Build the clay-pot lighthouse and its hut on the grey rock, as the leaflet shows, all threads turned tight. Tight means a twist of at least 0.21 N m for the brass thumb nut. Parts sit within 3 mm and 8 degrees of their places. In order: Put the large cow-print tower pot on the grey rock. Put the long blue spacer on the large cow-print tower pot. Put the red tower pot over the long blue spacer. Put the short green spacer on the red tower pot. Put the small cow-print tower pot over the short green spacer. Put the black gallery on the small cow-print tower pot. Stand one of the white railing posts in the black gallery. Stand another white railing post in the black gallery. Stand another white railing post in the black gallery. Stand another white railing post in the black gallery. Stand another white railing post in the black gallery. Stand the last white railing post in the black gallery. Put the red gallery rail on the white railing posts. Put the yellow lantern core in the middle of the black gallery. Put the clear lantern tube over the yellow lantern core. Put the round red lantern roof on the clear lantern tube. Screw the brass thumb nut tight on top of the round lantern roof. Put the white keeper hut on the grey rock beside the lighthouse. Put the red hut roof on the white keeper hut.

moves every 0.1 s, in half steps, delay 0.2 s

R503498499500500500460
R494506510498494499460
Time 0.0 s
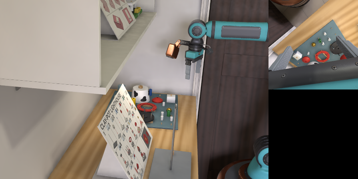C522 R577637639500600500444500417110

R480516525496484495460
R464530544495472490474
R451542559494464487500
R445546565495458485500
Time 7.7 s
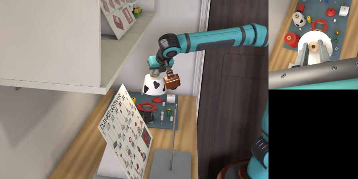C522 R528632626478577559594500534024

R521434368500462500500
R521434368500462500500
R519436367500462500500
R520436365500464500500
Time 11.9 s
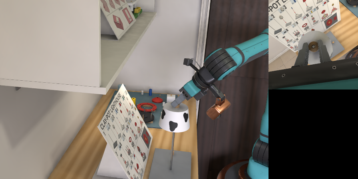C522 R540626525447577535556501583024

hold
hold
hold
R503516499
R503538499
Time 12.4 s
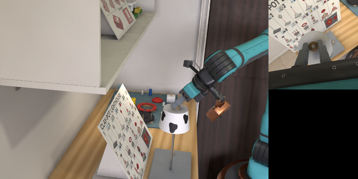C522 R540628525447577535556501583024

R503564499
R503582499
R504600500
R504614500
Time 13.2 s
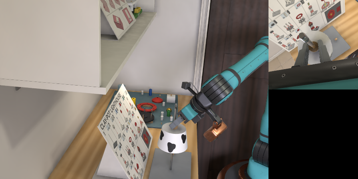C522 R540650525447577535556501583024

R503586499
R503570499
R503550499
R504534500
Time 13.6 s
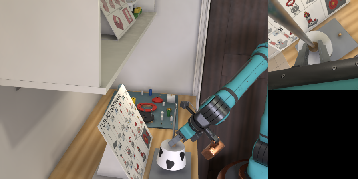C522 R540668524447577535556501583024

R504520500
R503508499500500500511
hold
hold
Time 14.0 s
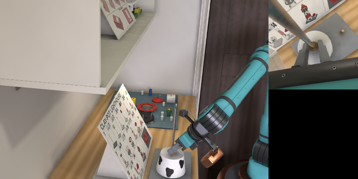C522 R540676525447577535556501583024

hold
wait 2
R503480499
R505462499
R521448489498502499500
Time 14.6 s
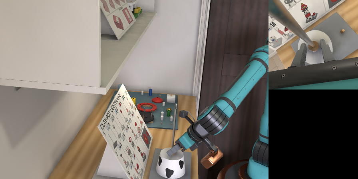C522 R540676524447577535556501583035

R540444480498504499500
R564446483498506499500
R579446496499508497500
R579454536498510496500
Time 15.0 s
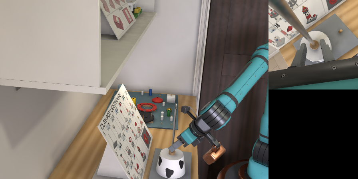C522 R542670523448578535557501582035

R567466575496512495500
R545478611496514495500
R527488633496514495500
R511494644496516495500
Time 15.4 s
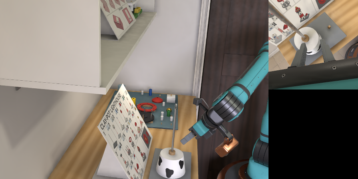C522 R554663526451579537561501579035

R502498648496516495513
R497502650496516495500
R494504650496516495500
R491506651496516495500
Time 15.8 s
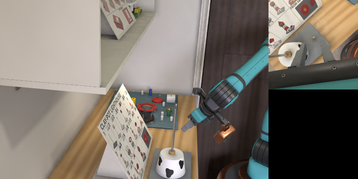C522 R556662548456581538567501574043

R489506650496516495500
R485506650496518495500
R485508650496518495500
R482508650496518495500
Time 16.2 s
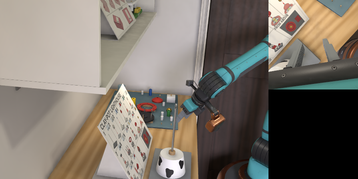C522 R554663572462584539573501568048

R482508650496518495500
R480510649496518495500
R480510649496518495500
R480510649495516497500
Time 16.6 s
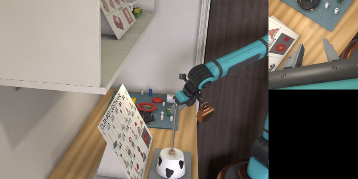C522 R551665596468586540579501561048

R479512648495516497500
R479512648495518497500
R478512650495518497500
R478514650495518497500
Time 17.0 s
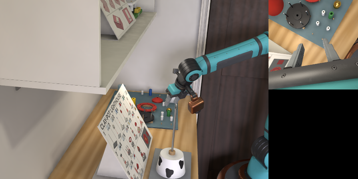C522 R548667619474588540585501553048

R478514650495516497500
R478514650495516497500
R478514650495516497500
R478514650495516497500
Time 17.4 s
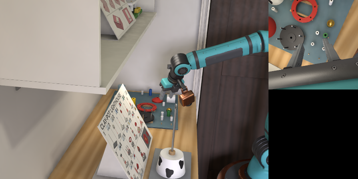C522 R544669643480590539589501545048

R476516649495516497500
R476518649497514498500
R476520649497514498500
R475520651497514498500
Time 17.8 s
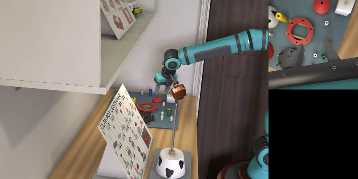C522 R540672666485592537593500537048

R475520651496512500500
R475524651498510499500
R477526647
R478530641500504500500
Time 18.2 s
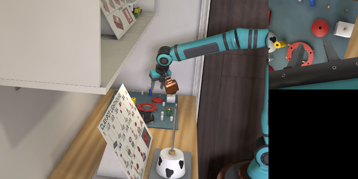C522 R536675690489593535595500530048

R479532628
R484532600
R489532566
R496522535
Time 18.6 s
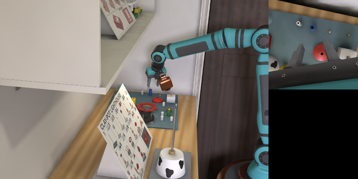C522 R533680712490593534596500527048

R498512515
hold
hold
hold
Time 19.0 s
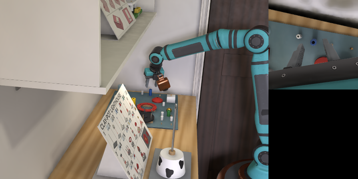C522 R531685721490593535596500527048

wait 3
R501498498
hold
hold
R499510497500500500486
R499522497
R499534497
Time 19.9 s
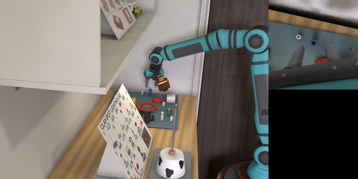C522 R531685721490593535596500527048

R501538498
R503534499
R503526499
hold
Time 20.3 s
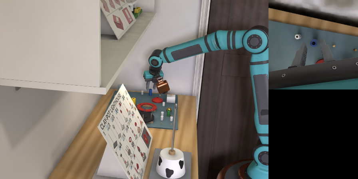C522 R531689720490593535596500527034

hold
hold
R500498500500500500466
hold
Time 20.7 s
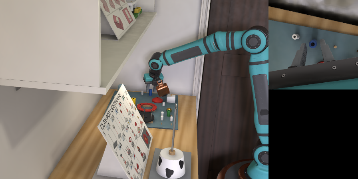C522 R531693720490593535596500527034

hold
hold
R503494499
R503480499
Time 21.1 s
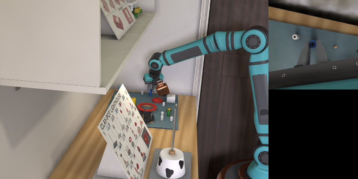C522 R531693720490593535596500527016

R503462495
R503452479
R503450455
R504446423
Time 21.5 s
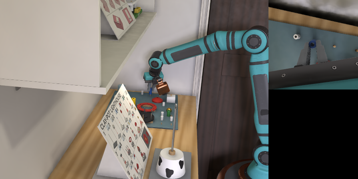C522 R531690720490593535596500527016

R507442395
R508436374
R509438365
R509438361
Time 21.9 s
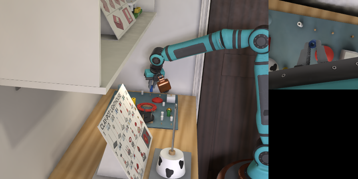C522 R531682708490593535596500527016

R507438360
R508440358
R508440358
R510440359
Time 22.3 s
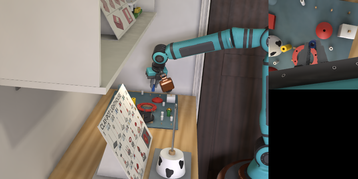C522 R532672686490593535596500527016

R510440359
R508440358
R507438360
R507438360
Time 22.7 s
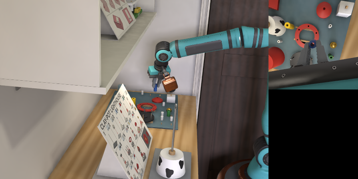C522 R534663664490593535596500527016

R507438360
R508440358
R508440358
R508440358
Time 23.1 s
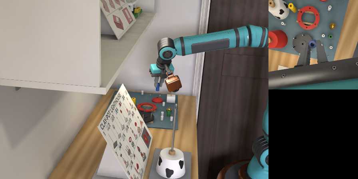C522 R535653641490593535596500527016

R508440358
R507440357
R507442357
R508444358
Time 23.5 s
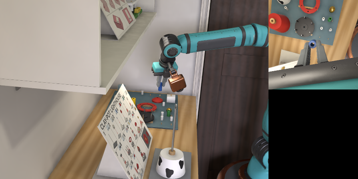C522 R536644619490593535596500527016

R509446356
R510448355
R510448355
R509450354
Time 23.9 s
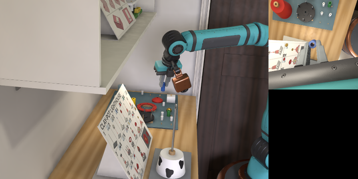C522 R537635596490593535596500527016

R509450354
R509452354
R511452353
R511456353
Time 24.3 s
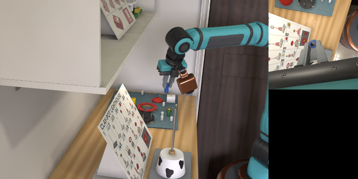C522 R538627573490593535596500527016

R511456353
R511460353
R511462353
R511468365
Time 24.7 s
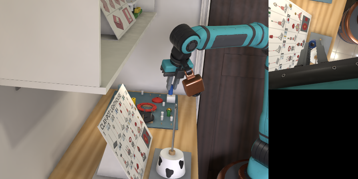C522 R539620550490593535596500527016

R509476380
R509492412
R508504444
R505508473
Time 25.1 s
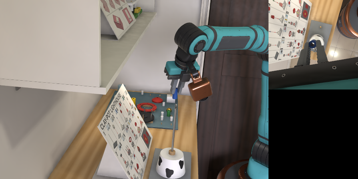C522 R540616528490593535596500527016

R504504489
hold
hold
hold
